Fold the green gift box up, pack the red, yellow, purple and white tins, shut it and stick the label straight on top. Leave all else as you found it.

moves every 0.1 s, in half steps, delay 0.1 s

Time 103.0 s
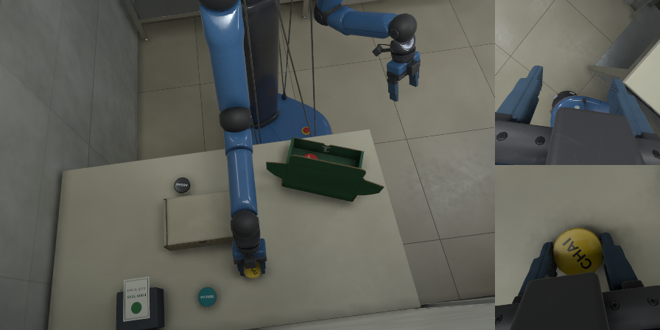C567 R487786280504591459400500491054e478730384 L615757420526591466420500439080e557740496

R500494500
R500470500
R499440503
R499410512502502499500
R497396526504502500500
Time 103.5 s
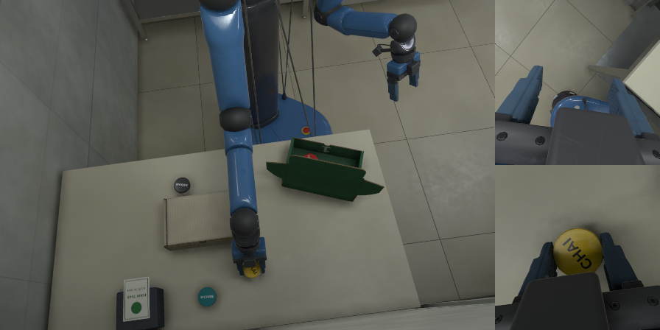C567 R487779280504591459400500491054e478730384 L615757420526591466420500439080e557740496

R491414558504502500500
R485446592503502501500
R481478612503504501500
R478498620504504500500
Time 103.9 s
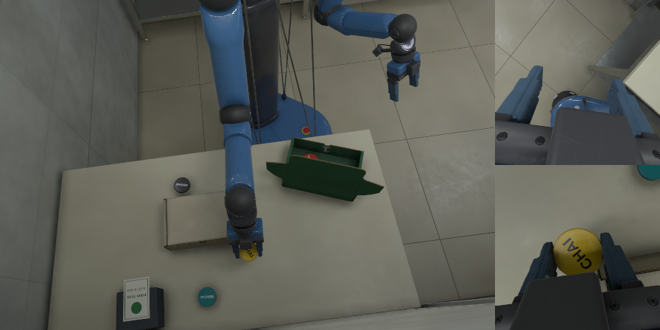C567 R485761293503592461400500493054e477733391 L615758420526591466420500439080e557740496

R478506624504502500500
R480508623504502500500
R482510622505504502500
R485510623
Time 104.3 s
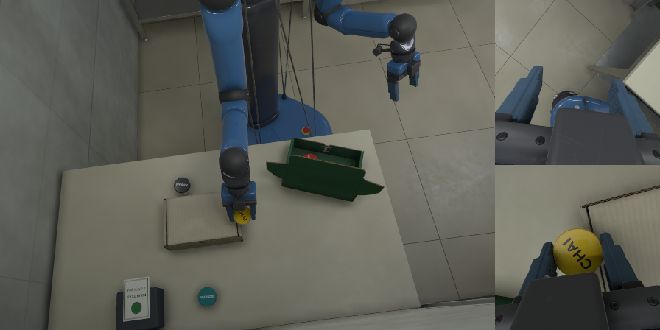C567 R480761320502593463400500495054e475740414 L615757420526591466420500439080e557740496

R502506622502500499500
R526502617499496498500
R554500605495492498500
R573500596491488500500
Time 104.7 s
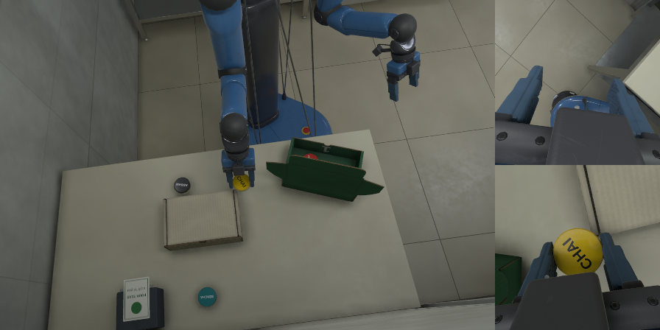C567 R481762346502593464400500495054e473741440 L615757420526591466420500439080e557740496

R581498583488486499500
R579496575489488496500
R575498568489488496500
R576498561490488498500
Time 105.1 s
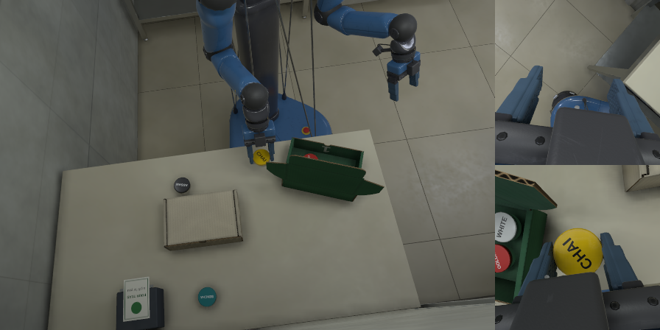C567 R498761365506590457401500486054e458736457 L615757420526591466420500439080e557740496

R580496550493492499500
R595496527499506498500
R613494503504520498500
R619492480506528499500
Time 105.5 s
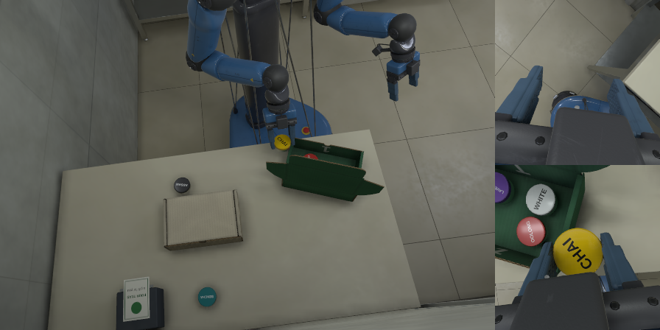C567 R516760376508587452401500483054e449737445 L615757420526590466420500439080e557740496

R617492465506530499500
R613490458506532499500
R606498462506532499500
R587528469508532498500
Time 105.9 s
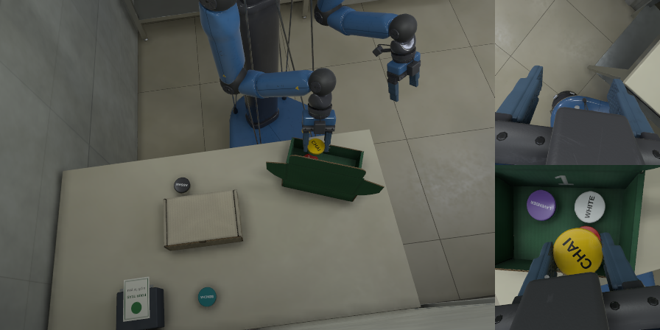C567 R542759369497589455400500507054e479741426 L616758420526591466420500439080e557740496

R566564476506528499500
R534596488504516498500
R508608498
R497586504
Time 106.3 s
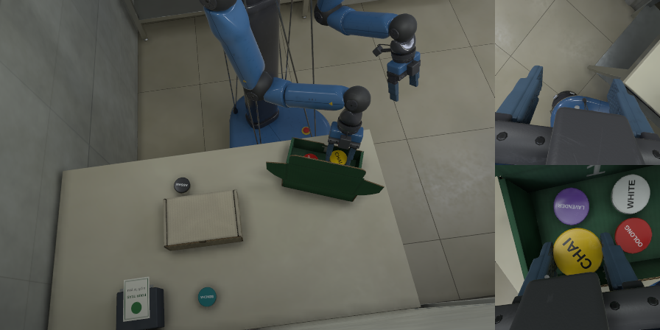C567 R557772364488591461404499527054e494739419 L616758420526591466420500439080e557740496

R497554504
R496526502
R498508501
hold
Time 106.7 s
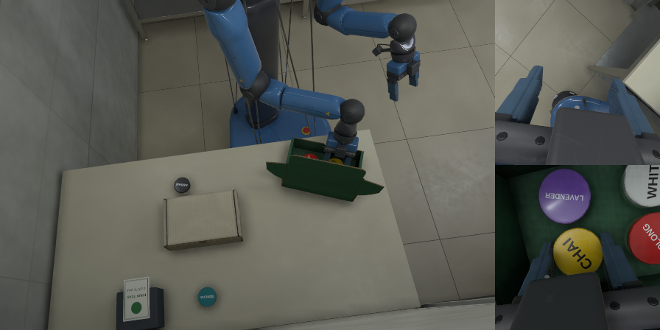C567 R557785364489591461404500527054e491740420 L615757420526591466420500439080e557740496

hold
R498498501500500500512
hold
R500500500
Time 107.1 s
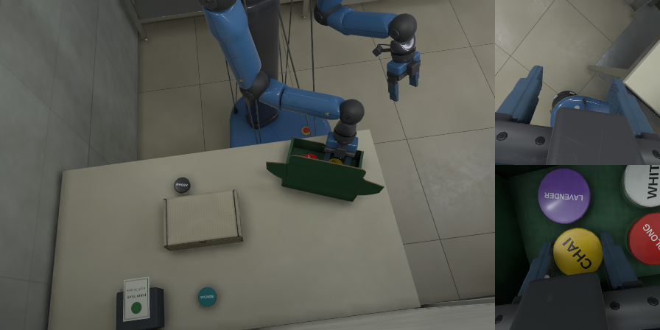C567 R557785364489591461404500527055e491740421 L615757420526591466420500439080e557740496

hold
hold
hold
R500490500
R500456500
